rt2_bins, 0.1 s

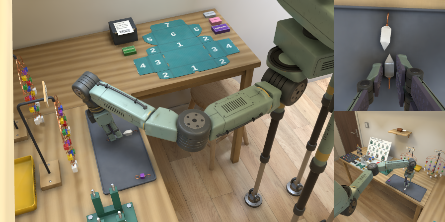R 778 -158 41, -20 -1 -98, -4 100 0, 19. Base. Camera 813 714 983, -19 -68 -71, -95 30 -4

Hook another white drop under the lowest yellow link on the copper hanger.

0 128 128 126 128 128 128 215 128 128 128
